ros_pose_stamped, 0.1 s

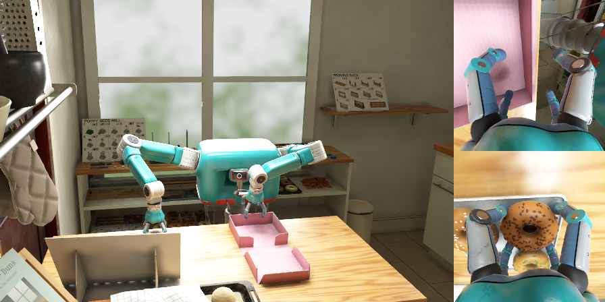R 414 -442 24, 1 0 -100, 72 70 0, 83, tips 0 -47 123, 48 0 123, 0 49 123, -48 0 123. L 336 13 86, -34 0 -94, -66 -71 24, 94, tips 0 54 123, 54 0 123, 0 -54 123, -54 0 123. Base. Camera 2160 -434 891, -95 17 -27, 17 99 2
right_pose: {position: {x: 0.4139, y: -0.4415, z: 0.0238}, orientation: {x: 0.389, y: 0.921, z: 0.001, w: 0.004}}
right_gripper: {position: 0.0826}
right_thumb: {thumb_x: 0.0000, thumb_y: -0.0475, thumb_z: 0.1231}
right_index: {index_x: 0.0481, index_y: 0.0000, index_z: 0.1229}
right_middle: {middle_x: 0.0000, middle_y: 0.0485, middle_z: 0.1231}
right_ring: {ring_x: -0.0481, ring_y: 0.0000, ring_z: 0.1232}
left_pose: {position: {x: 0.3357, y: 0.0134, z: 0.0859}, orientation: {x: 0.911, y: -0.375, z: -0.161, w: 0.065}}
left_gripper: {position: 0.0941}
left_thumb: {thumb_x: 0.0000, thumb_y: 0.0538, thumb_z: 0.1234}
left_index: {index_x: 0.0537, index_y: 0.0000, index_z: 0.1231}
left_middle: {middle_x: 0.0000, middle_y: -0.0538, middle_z: 0.1234}
left_ring: {ring_x: -0.0542, ring_y: 0.0000, ring_z: 0.1229}
base: {forward: 0.0000, left: 0.0000, turn_left: 0.000}

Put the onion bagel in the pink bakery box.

right_pose: {position: {x: 0.4142, y: -0.4407, z: 0.0413}, orientation: {x: 0.389, y: 0.921, z: 0.001, w: 0.004}}
right_gripper: {position: 0.0678}
right_thumb: {thumb_x: 0.0000, thumb_y: -0.0395, thumb_z: 0.1224}
right_index: {index_x: 0.0291, index_y: 0.0010, index_z: 0.1209}
right_middle: {middle_x: 0.0000, middle_y: 0.0294, middle_z: 0.1211}
right_ring: {ring_x: -0.0311, ring_y: 0.0010, ring_z: 0.1212}
left_pose: {position: {x: 0.3609, y: 0.0268, z: 0.1006}, orientation: {x: 0.933, y: -0.314, z: -0.157, w: 0.075}}
left_gripper: {position: 0.0730}
left_thumb: {thumb_x: 0.0000, thumb_y: 0.0434, thumb_z: 0.1234}
left_index: {index_x: 0.0420, index_y: 0.0000, index_z: 0.1231}
left_middle: {middle_x: 0.0000, middle_y: -0.0431, middle_z: 0.1234}
left_ring: {ring_x: -0.0419, ring_y: 0.0000, ring_z: 0.1229}
base: {forward: -0.0003, left: 0.0000, turn_left: 0.000}
